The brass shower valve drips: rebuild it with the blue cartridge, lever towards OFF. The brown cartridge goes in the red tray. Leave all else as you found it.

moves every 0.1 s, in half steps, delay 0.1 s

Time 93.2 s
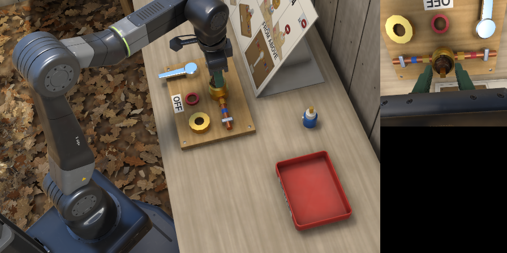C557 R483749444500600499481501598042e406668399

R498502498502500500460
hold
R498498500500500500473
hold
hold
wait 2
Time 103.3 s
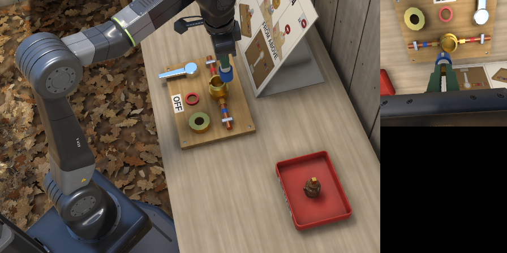C557 R487731441501600500482501598008e407668398

R478534509500498502500
R495524503
R498506500500500500500
R498498498
hold
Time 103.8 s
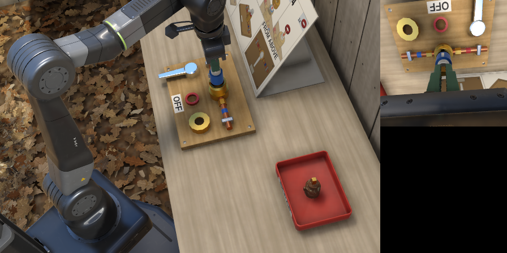C557 R483736443500600500481500598008e404667397

hold
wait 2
R498502500500498500500
R500506500
R500508500
R498508498
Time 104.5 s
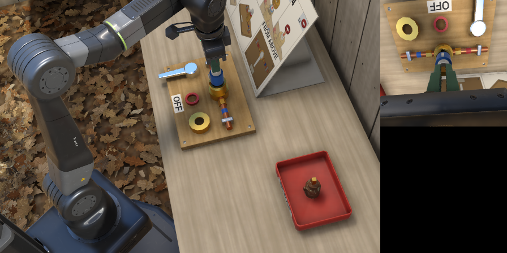C557 R483737443500600500480500598008e404667397

R498508498
R498508500
R498508500
R498508500
R498508498
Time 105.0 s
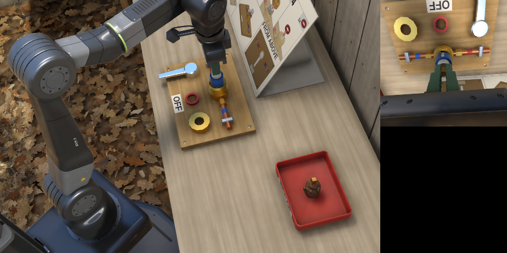C557 R483740443500600500480500598008e404667397

R498510498
R498510500
R500508500
R500508500
R498508500
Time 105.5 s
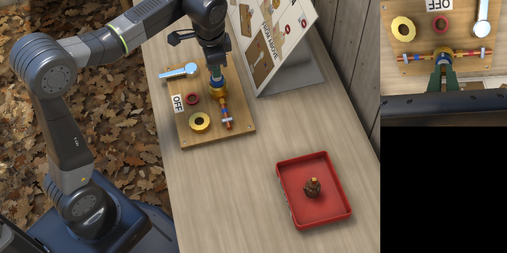C557 R483743443500600500480500598008e404667398

R498508500
R498508498
R498510498
R498506500
hold
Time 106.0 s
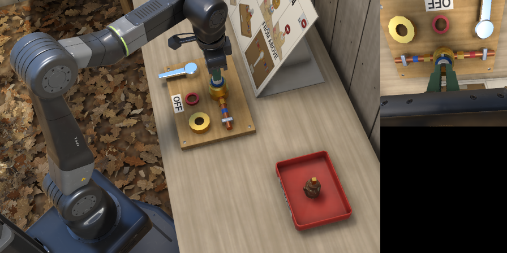C557 R483746443500600500480500598008e405667398

hold
R500502500500500500522
hold
hold
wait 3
R498488498500484500500
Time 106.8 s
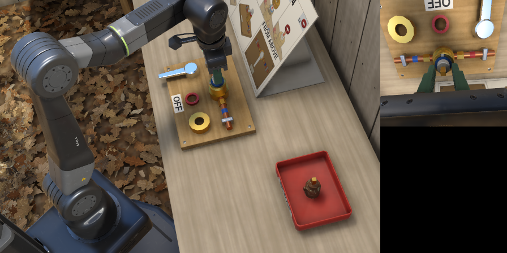C557 R483746443500600499480501598030e405667398

R498472500502456500500
R497458495502432500540
R492450489500414500540
R481458467500410500521
R465476438500414500500
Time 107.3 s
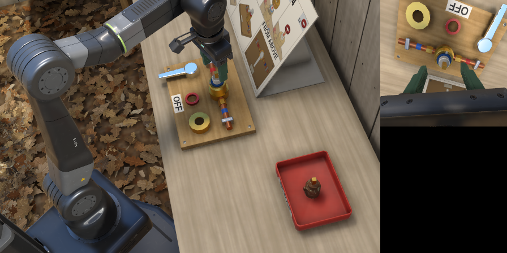C557 R482738442500600500437500577070e403667396

R454494416500418500500
R449510410500422500500
R456538425498432500500
R471574451498448500500
R485586476500464500500
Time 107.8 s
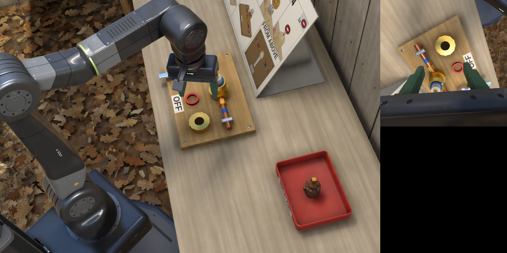C557 R471739422500600500401500512072e389664384

R495574491500478500500
R498550498498488500500
R500522500
hold
hold
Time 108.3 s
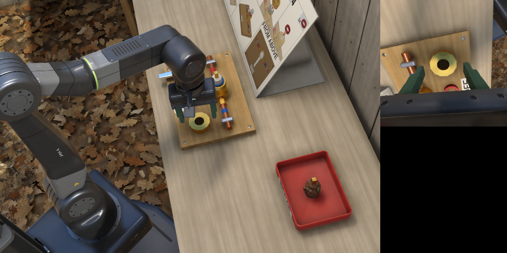C557 R469756419500600500400500492072e390664384

R500516500
R500536500
R500538500
R500530500
R500516500
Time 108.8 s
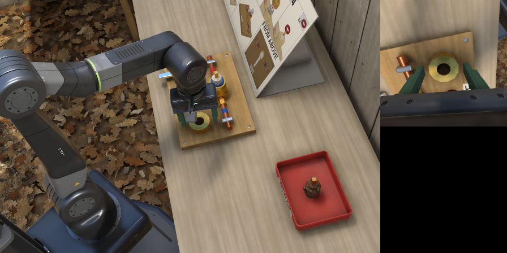C557 R469762419500600500400500492072e393664386

R498504500
hold
R498498500502500498460
R500498500502500500460
R500498500500500500460
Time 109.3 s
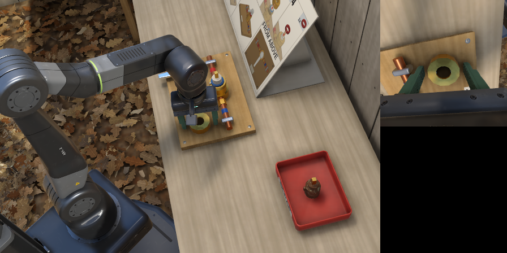C557 R469764419500600500400500492072e393664386

R500500500500500500460
R498500500500500500490
R498500500500500500490
R498500500500500500490
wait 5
R500470500500490500500
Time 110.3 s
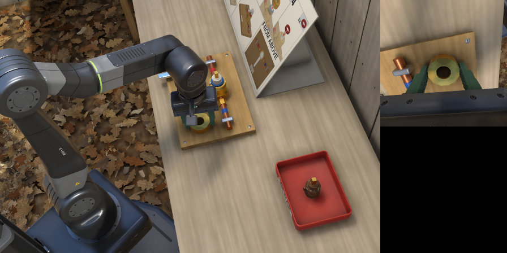C557 R469764419500600500400500492056e393664386

R500436500500480500500
R498410500500474498500
R499400504500466500500
R510404518500446500500
R519418533498426500500
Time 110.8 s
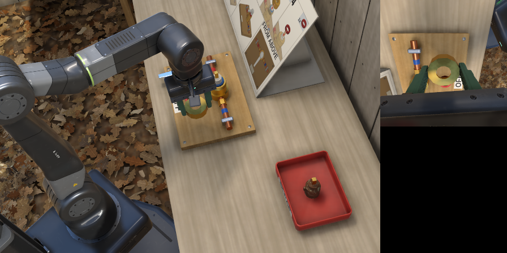C557 R470743420500600501406500467056e388664383

R527444548498414500500
R532468559500408500500
R533486561502406500500
R533498561500408500500
R532510557500414500500
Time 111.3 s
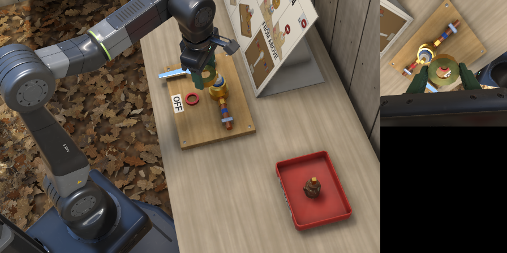C557 R478732434500600500463500407056e396665389

R525524550502424500500
R514540530502450498500
R505554509500476498500
R500556500500488500500
R498546498500492500500
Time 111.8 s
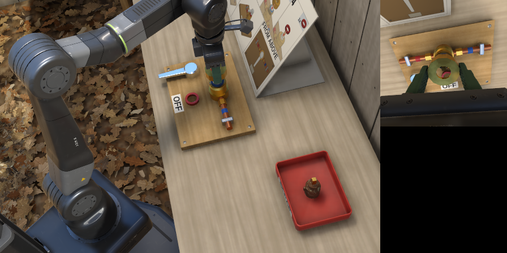C557 R483743443500600500513500401056e404667397

R498524498
R498506500
hold
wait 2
R498500498
R498502498
